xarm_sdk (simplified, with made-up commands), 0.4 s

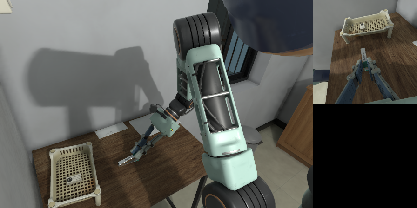R 414 10 81, 1 73 -68, 100 -3 -1, 16. Camera -59 298 678, 67 -50 -56, -55 -83 8
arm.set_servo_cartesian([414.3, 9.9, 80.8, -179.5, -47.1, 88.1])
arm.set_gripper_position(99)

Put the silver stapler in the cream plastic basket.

arm.set_servo_cartesian([431.2, 59.2, 115.6, -179.5, -47.2, 88.2])
arm.set_gripper_position(56)
